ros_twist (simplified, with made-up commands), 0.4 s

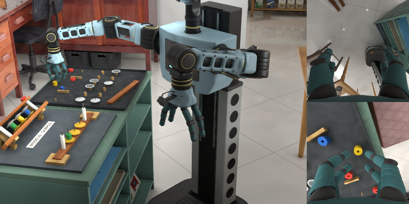R 293 -721 45, 0 1 -100, 18 -98 -1, 32, tips 19 -24 131, 19 24 131, -19 24 131, -19 -24 131. L 519 401 277, 0 0 -100, 0 -100 0, 112, tips 19 66 131, 19 -66 131, -19 -66 131, -19 66 131. Base. Camera 1387 1266 947, -59 -68 -43, -74 67 -2

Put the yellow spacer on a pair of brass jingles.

right_twist: {linear: {x: 0.001, y: 0.003, z: 0.000}, angular: {x: 0.00, y: 0.00, z: 0.00}}
right_gripper: {position: 0.032}
right_thumb: {thumb_x: 0.000, thumb_y: 0.000, thumb_z: 0.000}
right_index: {index_x: 0.000, index_y: 0.000, index_z: 0.000}
right_middle: {middle_x: 0.000, middle_y: 0.000, middle_z: 0.000}
right_ring: {ring_x: 0.000, ring_y: 0.000, ring_z: 0.000}
left_twist: {linear: {x: 0.000, y: 0.000, z: 0.000}, angular: {x: 0.00, y: 0.00, z: 0.00}}
left_gripper: {position: 0.112}
left_thumb: {thumb_x: 0.000, thumb_y: 0.000, thumb_z: 0.000}
left_index: {index_x: 0.000, index_y: 0.000, index_z: 0.000}
left_middle: {middle_x: 0.000, middle_y: 0.000, middle_z: 0.000}
left_ring: {ring_x: 0.000, ring_y: 0.000, ring_z: 0.000}
cmd_vel: {linear: {x: 0.000, y: 0.000}, angular: {z: 0.000}}
